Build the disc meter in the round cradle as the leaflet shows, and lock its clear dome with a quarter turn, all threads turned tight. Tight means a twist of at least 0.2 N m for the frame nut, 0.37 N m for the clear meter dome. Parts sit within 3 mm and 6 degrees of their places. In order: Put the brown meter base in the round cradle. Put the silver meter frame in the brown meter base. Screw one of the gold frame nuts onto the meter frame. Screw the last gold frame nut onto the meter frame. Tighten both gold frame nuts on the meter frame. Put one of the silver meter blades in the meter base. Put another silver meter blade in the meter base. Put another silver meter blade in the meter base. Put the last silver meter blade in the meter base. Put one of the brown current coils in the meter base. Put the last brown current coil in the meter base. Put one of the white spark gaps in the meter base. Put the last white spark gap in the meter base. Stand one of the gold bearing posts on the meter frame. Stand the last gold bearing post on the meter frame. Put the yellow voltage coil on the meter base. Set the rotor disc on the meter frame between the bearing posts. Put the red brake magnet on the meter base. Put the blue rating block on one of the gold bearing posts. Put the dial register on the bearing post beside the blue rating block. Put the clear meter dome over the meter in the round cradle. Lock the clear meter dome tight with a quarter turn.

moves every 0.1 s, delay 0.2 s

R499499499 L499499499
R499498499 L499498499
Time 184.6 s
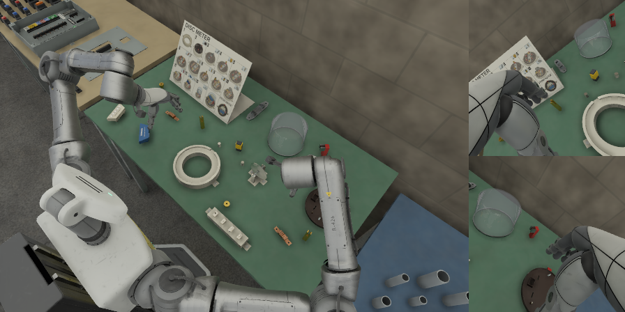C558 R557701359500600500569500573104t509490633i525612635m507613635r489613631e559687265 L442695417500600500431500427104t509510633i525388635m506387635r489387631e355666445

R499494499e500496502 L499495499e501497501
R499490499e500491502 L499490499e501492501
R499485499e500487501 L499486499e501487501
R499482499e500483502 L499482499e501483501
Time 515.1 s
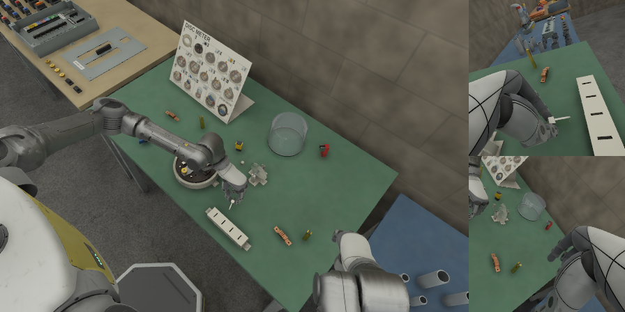C558 R564682295499600500523500597054t511502634i516599635m507547580r489543571e525609192 L502744360495597476409505542000t517460635i517436635m507452570r489454563e399682408

L490491491516505491500t500492498i501508498
L489493491516505491500t501491497i502509497
L489493491516505491500t501489497i502511497m500500499r500500499
L488494491515505491500t501488496i502512496
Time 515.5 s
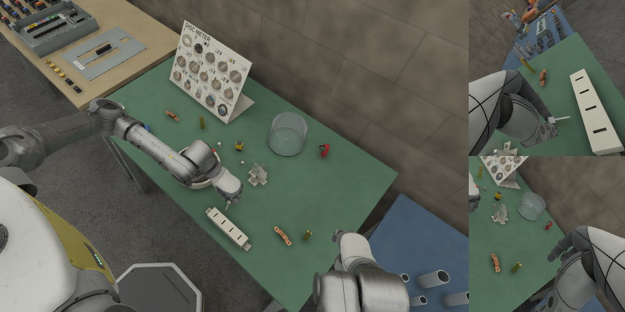C558 R564682295499600500523500597054t511502634i516599635m507547580r489543571e525609192 L498740358507600500413506549000t517460635i517436636m507452570r489454562e395684408

L488496491515505490500t501487496i502513496m500500498r500500499
L487497492515505489500t501488496i502512496
L487497491515505489500t501487496i502513496r500500499
L487498491515505489500t501486495i502514495
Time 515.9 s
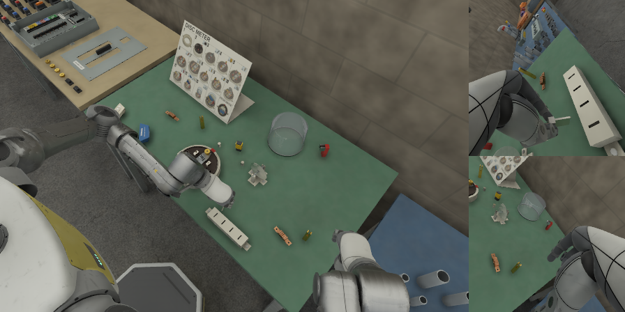C558 R564682295499600500523500597054t511502634i516599635m507547580r489543571e525609192 L495738355522595522418506557000t517460635i518437636m507452568r489454561e390689406

L487498491514505489500t501486495
L487500491514505489500t501486495
L487502491514505488500t501491497i501510497
L487504492513505488500t501489496i501511496e481517488
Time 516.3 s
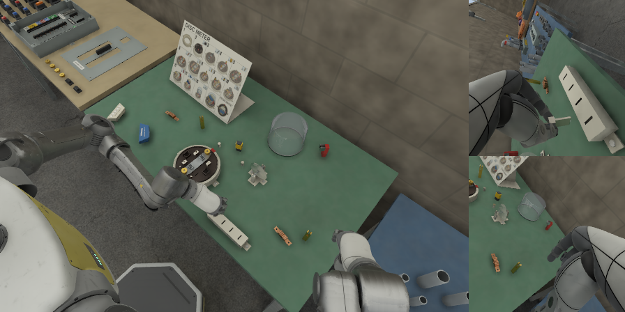C558 R564682295499600500523500597054t511502634i516599635m507547580r489543571e525609192 L490736352539584539423506564000t517460634i518437636m507452568r489454560e383697402

L488506493513505488500t501488496i501512496e480516488
L490510495511504489500t501489496i501511496e480516486
L493512496508503492500t501490497i501509497
L496508498504502495500t501491498i501508498
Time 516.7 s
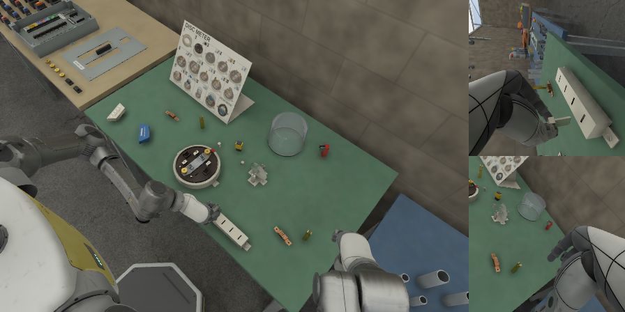C558 R564682295499600500523500597054t511502634i516599635m507547580r489543571e525610192 L486738349555566550429506570000t517460634i517437636m507452568r489454560e374704396

L498502499t501493498i501506498m499500501r500500501
Lt501493498m499500502r500500502
Lt501493498m500500503r500501502
Lt501493498
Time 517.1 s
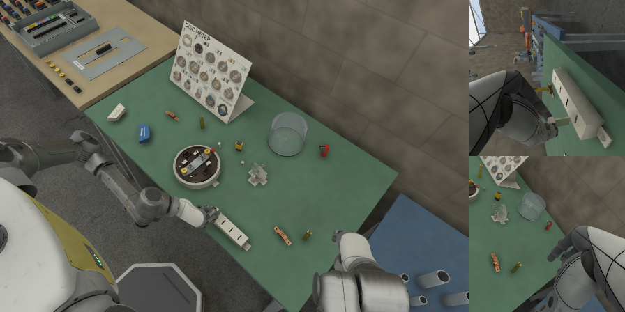C558 R564682295500600500523500597054t511502634i516599635m507547580r489543571e525610192 L485741348560560552431506572000t517460635i517437636m507452568r489454561e369708393

L498501500
L497502500
L497502499
L497502499
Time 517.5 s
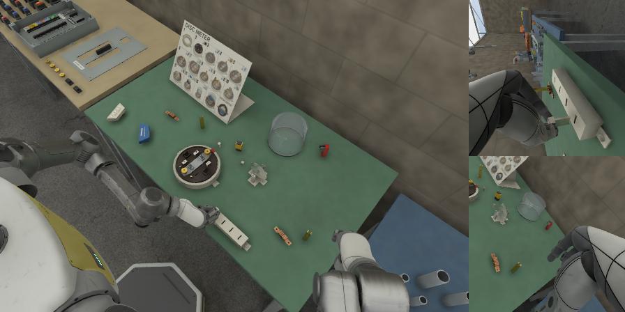C558 R564682295500600500523500597054t511502634i516599635m507547580r489543571e525610192 L485741348560560552431506572000t517460634i517437636m507452571r489455562e369708392

L497503499
L498504500
L499505500
L499505500
